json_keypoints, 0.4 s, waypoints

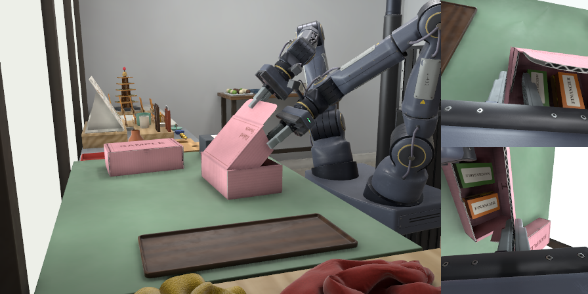R 413 -68 227, 71 -2 -71, 71 -2 71, 2. L 435 77 145, 81 -2 -59, -1 -100 3, 24. Base. Camera 952 1089 377, -34 -92 -21, -94 35 -2
{"right": {"points": [327.9, -66.1, 312.5, 404.8, -68.1, 219.6, 420.4, -68.6, 235.2]}, "left": {"points": [337.6, 79.4, 215.4, 434.5, 54.9, 145.5, 434.7, 98.7, 144.2]}, "base": [0.0, 0.0, 0.000]}

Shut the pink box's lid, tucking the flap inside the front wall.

{"right": {"points": [317.9, -66.3, 300.1, 403.1, -68.6, 214.9, 416.0, -68.9, 230.2]}, "left": {"points": [307.7, 103.3, 247.4, 404.4, 79.6, 177.0, 404.6, 123.4, 176.1]}, "base": [0.6, 0.8, 0.000]}
